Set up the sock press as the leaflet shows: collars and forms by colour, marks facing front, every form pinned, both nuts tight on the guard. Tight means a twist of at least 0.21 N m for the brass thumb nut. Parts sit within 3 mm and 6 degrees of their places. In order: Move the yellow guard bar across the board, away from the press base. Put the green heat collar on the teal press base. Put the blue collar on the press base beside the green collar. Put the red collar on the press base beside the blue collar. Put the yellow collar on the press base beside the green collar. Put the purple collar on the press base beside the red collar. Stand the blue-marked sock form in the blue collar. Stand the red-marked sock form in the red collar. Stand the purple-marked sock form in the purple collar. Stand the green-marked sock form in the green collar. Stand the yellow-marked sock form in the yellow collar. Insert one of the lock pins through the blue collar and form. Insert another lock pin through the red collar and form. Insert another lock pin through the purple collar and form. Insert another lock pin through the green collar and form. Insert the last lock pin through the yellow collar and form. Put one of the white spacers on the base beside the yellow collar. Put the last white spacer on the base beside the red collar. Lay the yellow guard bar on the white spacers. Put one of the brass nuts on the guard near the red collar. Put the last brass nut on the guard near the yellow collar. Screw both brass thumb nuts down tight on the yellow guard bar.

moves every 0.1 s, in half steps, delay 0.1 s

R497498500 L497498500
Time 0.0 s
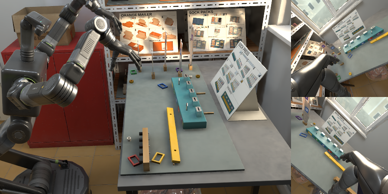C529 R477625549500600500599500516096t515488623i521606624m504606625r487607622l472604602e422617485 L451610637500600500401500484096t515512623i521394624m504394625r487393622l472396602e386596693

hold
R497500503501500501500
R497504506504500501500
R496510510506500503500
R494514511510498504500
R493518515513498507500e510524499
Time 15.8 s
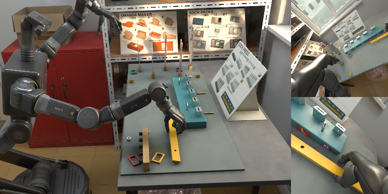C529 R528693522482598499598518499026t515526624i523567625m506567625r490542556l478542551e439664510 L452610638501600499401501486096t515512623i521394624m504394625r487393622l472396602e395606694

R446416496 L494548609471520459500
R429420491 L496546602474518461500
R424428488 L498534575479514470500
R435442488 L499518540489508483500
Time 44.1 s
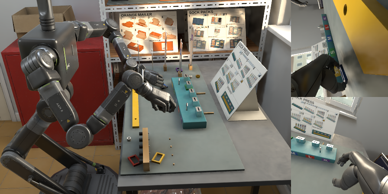C529 R517667528510594531598496480046t515516624i523577625m506577626r490540566l479539560e434668483 L522694641572556541450501587031t512486624i514424625m506456567r490459559l479460554e443622699

L499492501
L500462497499502501500e496478507
L510438476499506499500t503487498i502513498m500499499r500499499e504468504
L529422441497516494500t500492499l500500499e526468489
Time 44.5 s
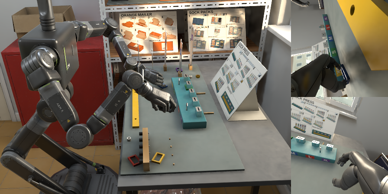C529 R518667528510594531598496480046t515516624i523577625m506577626r490540566l479539560e434668483 L522692641571557541450500587023t516481624i515430625m506456564r490459558l478459552e443620699

L547428407496524493500t498498500i500503500e547476471
L560440392497532494500t499504501i500491501m500501507r500501505l500502505e561480457
L568448386499534496500i499489502e567476449
L559460406500532497500m500500506e557478453
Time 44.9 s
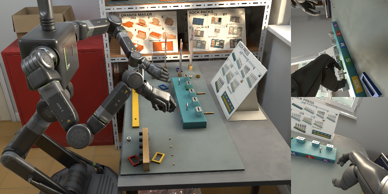C529 R518667528510594531598496480046t515516624i523577625m506577626r490540566l479539560e434668483 L530679626578555529462504593019t515478624i515432625m506456565r490458558l478459553e450615695

L535474447m500500505r500500502
Lr500500502l501500502
Lm500500502r500500502
L497498500m500500501r500500502
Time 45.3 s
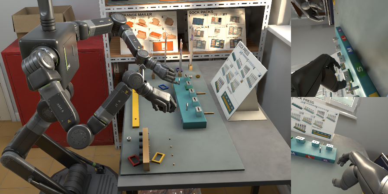C529 R518667528510594531598496480046t515516624i523577625m506577626r490540566l479539560e434668483 L538674614582554518476504597026t515482625i515425626m506457574r490459564l479461558e458612688

Ll500500501e496516501
Lr500501501l500500501e489534505
Lr500501501e480548511
Le479554510
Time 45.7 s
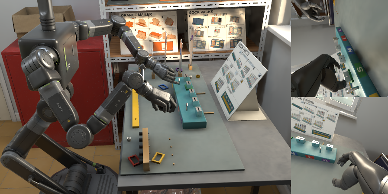C529 R518667528510594531598496480046t515516624i523577625m506577626r490540566l479539560e434668483 L538674613582554518476504597026t515482625i515425626m506457574r490459565l479461559e457615689

Le477554508
Le477554505
Le477554503
Le477556500
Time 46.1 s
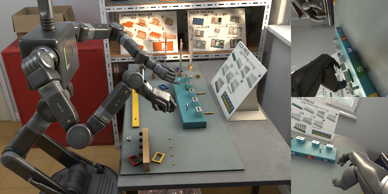C529 R518667528510594531598496480046t515516624i523577625m506577626r490540566l479539560e434668483 L538674613582554518476504597026t515482625i515425626m506457574r490460566l479461559e453625691

Le477556497
Le477558494
Le476558490
Le476560487
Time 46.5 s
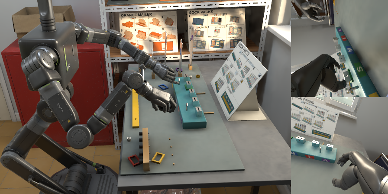C529 R518667528510594531598496480046t515516624i523577625m506577626r490540566l479539560e434668483 L538674614582554518476504597026t515482625i515425626m506457574r490460566l479461559e448635690

L499496499e475560483
Le475562480
Le475562474
Le474564470
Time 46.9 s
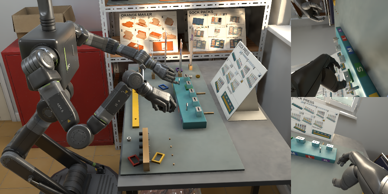C529 R518667528510594531598496480046t515516624i523577625m506577626r490540566l479539560e434668483 L538674614582554518476504597026t515482625i515425626m506457574r490460566l479461559e444646687

Le478554471
hold
hold
hold
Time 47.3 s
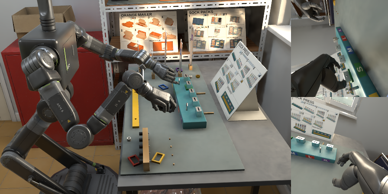C529 R518667528510594531598496480046t515516624i523577625m506577626r490540566l479539560e434668483 L538674614582554518476504597026t515482625i515425626m506457574r490460566l479461559e440656683

L484504524501498501500t500503500i500497500
L467512549503496503500t500509500i500492500
L449520583503494506500t500514500i500487500
L439526595501492504500t500517500i500484500
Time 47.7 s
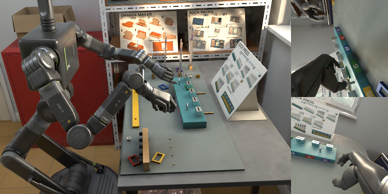C529 R518667528510594531598496480046t515516624i523577625m506577626r490540566l479539560e434668483 L535676619581555520474503597034t515487625i515419626m506456574r490460566l479461559e437655686

L439530598503492506500t500513500i500487500
L448536581504492504500
L468542550503496503500
L486548520
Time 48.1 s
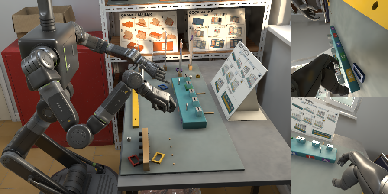C529 R517667528510594531598496480046t515516624i523577625m506577626r490540566l479539560e434668483 L524682637578557525469500595057t515502625i515404626m506456574r490460566l479461559e423648698

L497534503
hold
hold
L499498499
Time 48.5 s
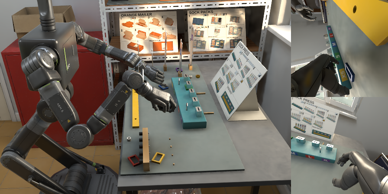C529 R518667528510594531598496480046t515516624i523577625m506577626r490540566l479539560e434668483 L524688638578557525469500595057t515502625i515404626m506456574r490460566l479461559e420649698

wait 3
L497510500t500496500i500504500
L497520500500498500500t500490500i500509500
L494528500t500490500i500510500
L496528499t500490499i500509499
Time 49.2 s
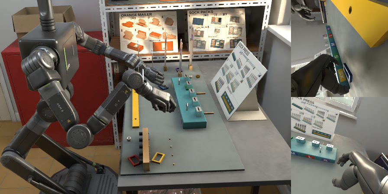C529 R518667528510594531598496480046t515516624i523577625m506577626r490540566l479539560e434668483 L523690638578557525469500595047t515496625i515410626m506456574r490460566l479461559e420650697

L497524500t500490500i500509500
L499516499t500490500i500510500
L499510499t500497500i500504500
Lt501492499i501509499m500500497r500500498l500500498
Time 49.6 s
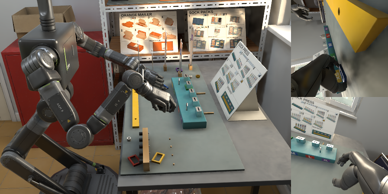C529 R518667528510594531598496480046t515516624i523577625m506577626r490540566l479539560e434668483 L523694638578557526469500595034t514487625i514419626m506456574r490460566l479461559e419653696

Lt503486498i502514498r500500497l501500497
Lt503485498i502515498m500500497
Lt503483498i502517498m500500497r500500497l501499497
Lm500500497r500500497
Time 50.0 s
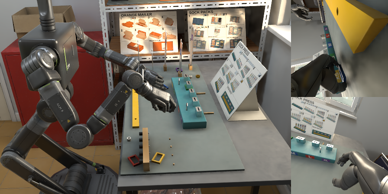C529 R518667528510594531598496480046t515516624i523577625m506577626r490540566l479539560e434668483 L523695638578557526468500595033t514487624i515420625m506456571r490460563l479461557e419653696

Lm500500497l500500498
Lm500500497r500500497l500500498
hold
Lm500500497r500499497l500499498
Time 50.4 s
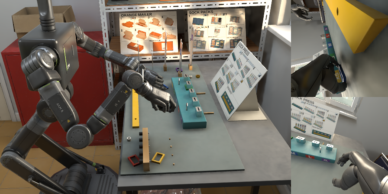C529 R517667528510594531598496480046t515516624i523577625m506577626r490540566l479539560e434668483 L523695638578557526468500595033t514487624i514421625m506456567r490460559l479460554e419653696

hold
Lm500500497l500499498
Lt503483498m500499498r499499499
L499486499
L500458497
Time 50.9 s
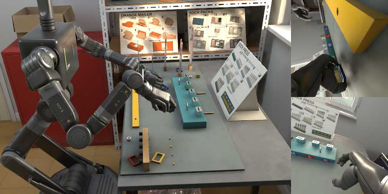C529 R517667528510594531598496480046t515516624i523577625m506577626r490540566l479539560e434668483 L523695638578557526468500595033t514487624i514421625m506456564r490459557l479459551e419653696

L513432476499506499500r500499499l500499500
L531422442499512496500
L551428414499520496500
L564438399499526496500e594496459
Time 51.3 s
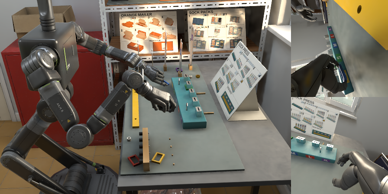C529 R517667528510594531598496480046t515516624i523577625m506577626r490540566l479539560e434668483 L525685634579557523471501596033t516487624i515421625m506455563r490458556l478458551e423650697

L574448398499532499500e602484453
L579454395500534500500t500482498r500499500e608472448
L582454398500534500500e613458441
L583458399501534501500e610452432
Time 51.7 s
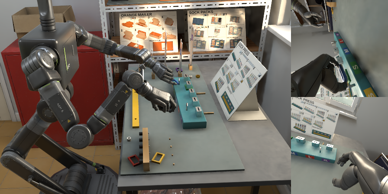C529 R518667528510594531598496480046t515516624i523577625m506577626r490540566l479539560e434668483 L539675614583556507490502599033t516487624i515421625m506455563r490458556l478458551e442647688

L581468408501532501500e597458425
L575486422503526503500
L552510447500518503500
L526530472
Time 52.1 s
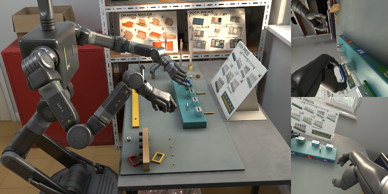C529 R518667528510594531598496480046t515516624i523577625m506577626r490540566l479539560e434668483 L554670596582557492510500600033t515486625i515421626m506455563r490457556l478458551e461640674

L504534493
L497520500
hold
hold
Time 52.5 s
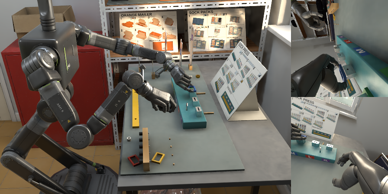C529 R518667528510594531598496480046t515516624i523577625m506577626r490540566l479539560e434668483 L558675592581558488514501599033t515486625i515421626m506455563r490457556l478458551e463642669

hold
hold
L497498500
L496498501
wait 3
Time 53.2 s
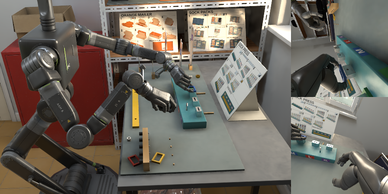C529 R518667528510594531598496480046t515516624i523577625m506577626r490540566l479539560e434668483 L558675592581557488514501599033t515486625i515421626m506455563r490457556l478458551e463642669

L499500499503500497500
L497500497
L497500497503500497500
L497500500
L497504500
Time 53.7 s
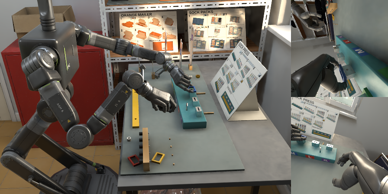C529 R518667528510594531598496480046t515516624i523577625m506577626r490540566l479539560e434668483 L558676592582556489514499599033t515486625i515421626m506455563r490457556l478458551e463642669

L497510500
L497520500
L499528501
L497534500
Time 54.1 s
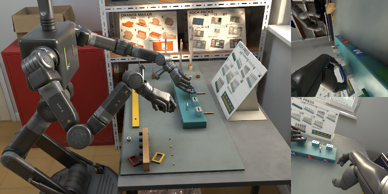C529 R518667528510594531598496480046t515516624i523577625m506577626r490540566l479539560e434668483 L558678592582556489514499599033t515486625i515421626m506455563r490457556l478458551e463643668

L500532500
L499524499
L497512500
hold
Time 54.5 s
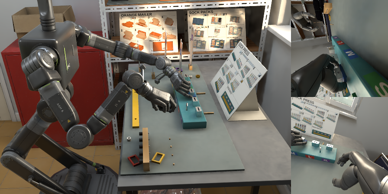C529 R518667528510594531598496480046t515516624i523577625m506577626r490540566l479539560e434668483 L558684592582556489514499599033t515486625i515421626m506455563r490457556l478458551e462646667

L499498501
hold
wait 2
Rt500497501i500504501m500495498
Rt500489501i497514501m499480487
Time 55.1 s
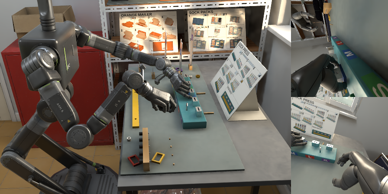C529 R518667528510594531598496480046t515516624i523577625m506577625r490540566l479539560e434668483 L558685592582556489514499599033t515486625i515421626m506455563r490457556l478458551e462646667

Rt500479500i495522500m499472471
Rt500476498i492522497m500473458
Ri494514497m501487465
Rm501495479
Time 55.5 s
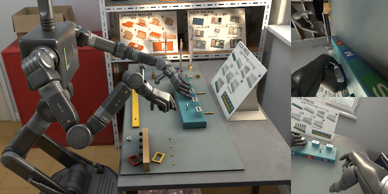C529 R518667528510594531598496480066t515493624i517602625m506545588r490540566l479539560e434668483 L558685592582556489514499599033t515486625i515421626m506455563r490457556l478458551e462646667

hold
Rm500500497
R497498497497498500500t500502501i500498501m500500499 Lt500487498i501513498
R485502481490492498500t500507501i500492501 Lt500496500i500504500
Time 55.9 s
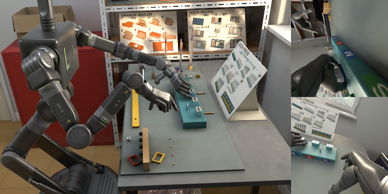C529 R518667528510594531598496480071t515488623i515605624m506544575r490540566l479539560e434668483 L558685592582556489514499599033t515486625i515421626m506455563r490457556l478458551e462646667

R469508460477486497500t500511501i500489501 Lt500501500i500499500
R451516436465478495500t500513501i500488501 Lt500501500i500499500
R439522420453470495500i500487500 Lt500501500i500498500
R432524410448466495500i500487500 Lt500502500i500498500
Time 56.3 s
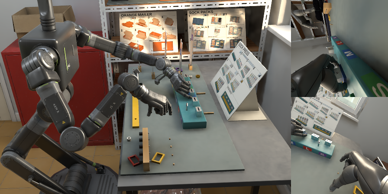C529 R512669519510598516599492491051t515502627i515592625m506543574r490540566l479539560e429666477 L558685592582556489514499599036t515488625i514419626m506455563r490457556l478458551e462646667

R429524407446466494500t500503498i500489500 L497494500t500505500i500495500m500500502r500501501l500501501
R428526408448466495500t500507499i500488500 L497472500t500508500i500492500m500501506r500502504l500500503
R426528407448466495500t500510500i500488500 L497446503m500502507l500501504
R426528407448466495500t500511500i500495500 L491424506497500503500t500503500m500501507r500503504l501502506
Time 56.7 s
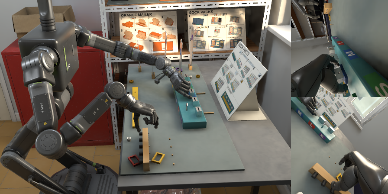C529 R499674500513598485598490517037t515508624i515576625m506543574r490540566l479539560e414659460 L557682592582556489514499599045t515494625i514412626m506456567r490459559l478458553e462646667

R428528406446466494500t500511500i500495500 L477418511494502506500m500500505r500501505l501502503
R429530410448466495500t500510500 L449418525488504514500l500500502e482464556
R436534420453470495500t500500499i500496500e429360441 L420424541481506521500m500499502r500499503l500500502e462466576
R457544450469480497500t501509498i501487497m500500498r500500498l500501498e461410468 L400428552477508525500r500500502
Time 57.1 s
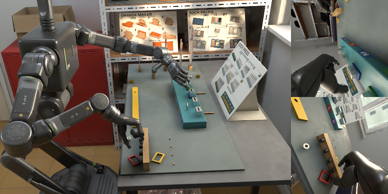C529 R486680481523587456591496541021t515521625i515570625m506543574r490540566l479539560e393641445 L551667595578560485515504599048t515496625i514410626m506457573r490460564l478460557e461640673

R479552478484490498500t500503500i500499500m500501500r500500499l500500499e480480494 L393434554476510527500i501500500m500500501
R493540496t501507500i501494499m500500499 L392438555476510527500r500500501
Rt501515497i502489497m500500498r500500498l501500498 L393442554474510528500l501501501
Rt499499501i499504501m500500501r500500501l500500501 L392444555474510528500
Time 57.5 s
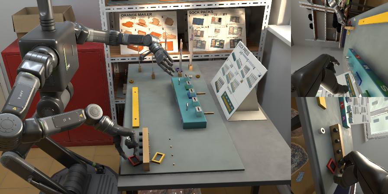C529 R482688477528582449588500548012t516526624i516563625m506544573r490540565l478539559e387631442 L531655604567569472518522596048t515496625i515410626m506456574r490460566l478460559e450635689

Rt499495501l500500501 L390444556474510528500
Ri498511502 L392444558474510528500
L393442556474510528500e412452555
Rt500499500 L399444554476510527500
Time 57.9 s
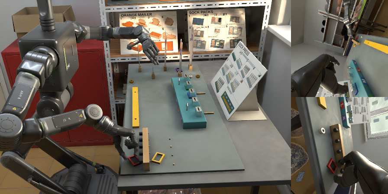C529 R482688477528582449588500547016t515525624i515568625m506544574r490540566l478539559e387631442 L510645614552573456518541590048t515496625i515410626m506456574r490460566l479461560e434630702

L407448548477510525500
L424458540480508522500
L444468529484506518500
L470482515
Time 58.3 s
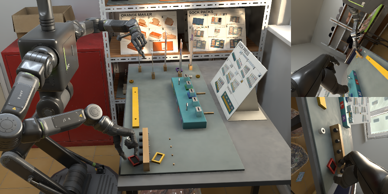C529 R482687477528582449588500547017t515524624i515569625m506544574r490540566l478539559e387631442 L493636622538573444516555582048t515496625i515410626m506456574r490460566l479461560e418619710

L489492505496502504500
hold
hold
hold
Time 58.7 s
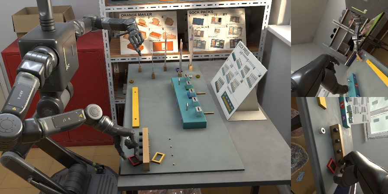C529 R482688477528582449588500547017t515524624i515569625m506544574r490540566l478539559e387631442 L490634623536573441515558580048t515496625i515410626m506456574r490460566l479461560e415615711

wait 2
R503500500 L503500500
R504500499 L506502500
hold
R503500500
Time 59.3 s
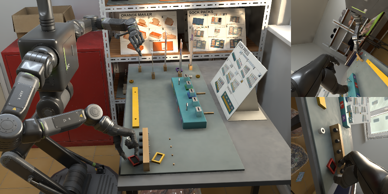C529 R482688477528582449588500547017t515524624i515569625m506544574r490540566l478539559e387632442 L491635624536573441515558580048t515496625i515410626m506456574r490460566l479461560e415615711

hold
hold
hold
R500510500500498500500t500505500i500495500
R500522500
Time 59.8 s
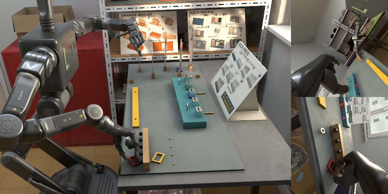C529 R482688477527582449588500547017t515524624i515569625m506544574r490540566l478539559e388632442 L491635624536573441515558580048t515496625i515410626m506456574r490460566l479461560e415616711

R500530500t500505500i500495500
R501530501t500505500i500495500
R501524501501498501500i500495500
R500518500t500504500i500495500
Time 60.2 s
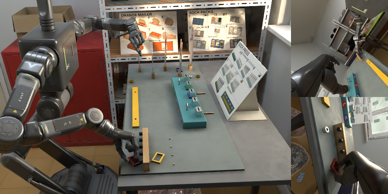C529 R482692477528582450588500548010t515529624i515564625m506544574r490540566l478539559e387635443 L491635624536573441515558580048t515496625i515410626m506456574r490460566l479461560e415616711

R501508499t500504500i501495500
Rt501505500i501495500
Rt501505500i501494500
Rt500505500i501493500
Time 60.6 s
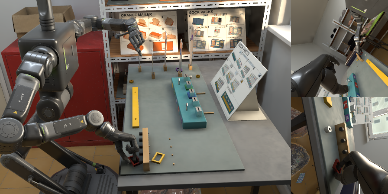C529 R482694477528582450587500549001t515535624i516559626m506544574r490540566l478539559e386636444 L491635624536573441515558580048t515496625i515410626m506456574r490460566l479461560e415616711

R499506499t500505500i501493499
Rt500503500
Rt500504498i501491497m500500499r500500499
Rt501508497i502487496m500500497r500500497l501501498
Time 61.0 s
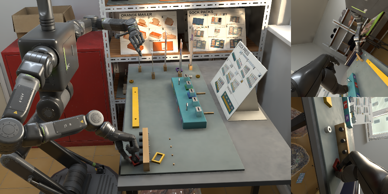C529 R482694477529582450587499549000t515538625i516557627m506544574r490540566l478539559e386637444 L491635624536573441515558580048t515496625i515410626m506456574r490460566l479461560e415616711

Rt501511495i503484494
R494498494m500500497r500500497l501500497
R487484490i503484494m500500497r500500497l500500498
R486468491t501511497m500500497r500500497l500500498
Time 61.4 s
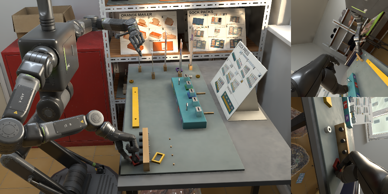C529 R482694477528582450587499549000t515539624i516555626m506544571r490540563l479540557e386636443 L491635624536573441515558580048t515496625i515410626m506456574r490460566l479461560e415616711

R493456496t501508498i501490497m500500497r500500497l500500498
R499464499t501506499i500493498m500500497r500500497l500501498
R501480501m500500497r500501498l500501498
Rt502507498
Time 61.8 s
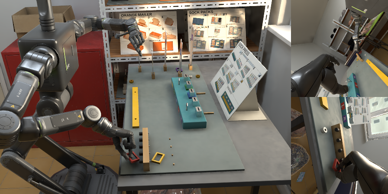C529 R480688476528582450587500549000t515538624i516554626m506544567r490540560l479540554e387627440 L491635623536573441515558580048t515496625i515410626m506456574r490460566l479461560e415616711

Ri501493498m500501500r499502500
hold
hold
Re487528510
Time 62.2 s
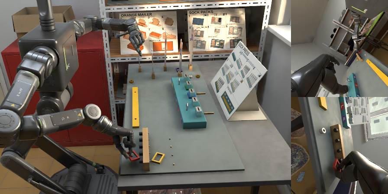C529 R480687476528582450587500549000t515538624i516555626m506545566r490542559l478541553e387627440 L491635624536573441515558580048t515496625i515410626m506456574r490460566l479461560e415616711

R501498499e473556521
Re463578531
Re466582536
Re468586545
